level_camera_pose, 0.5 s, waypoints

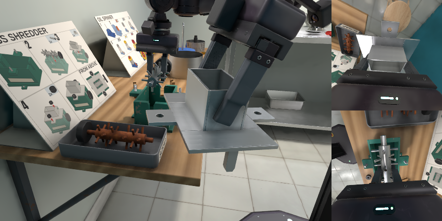R -25 213 674, -4 100 0, -98 -4 17, 25. L 59 117 285, -39 92 -6, 17 0 -99, 86. Base. Camera 351, 0 43 90, 100 -1 0
R494553418496600500402496517025 L515529321461592494517500401086 B500500500

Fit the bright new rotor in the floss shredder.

R494561418499600501402499518014 L515529321461592493517500401074
